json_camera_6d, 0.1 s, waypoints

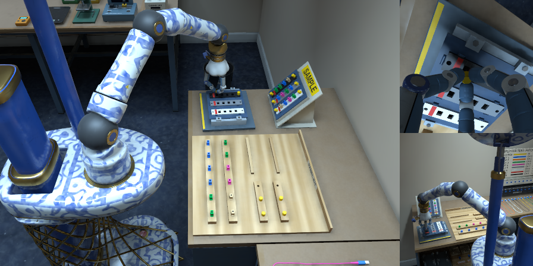R 71 -183 1423, 2 70 71, 100 -3 0, 8, tips 0 -11 146, 11 6 146, -10 6 146. Base. Camera 962, -1 -70 -71
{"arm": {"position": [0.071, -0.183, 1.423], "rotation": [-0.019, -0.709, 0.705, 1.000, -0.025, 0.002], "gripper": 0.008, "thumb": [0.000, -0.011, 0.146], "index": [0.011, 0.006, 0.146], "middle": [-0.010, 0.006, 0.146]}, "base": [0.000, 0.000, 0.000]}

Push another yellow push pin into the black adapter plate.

{"arm": {"position": [0.071, -0.193, 1.413], "rotation": [-0.017, -0.707, 0.707, 1.000, -0.024, 0.000], "gripper": 0.000, "thumb": [0.000, -0.004, 0.142], "index": [0.001, 0.001, 0.141], "middle": [0.000, 0.000, 0.140]}, "base": [0.000, 0.000, 0.000]}
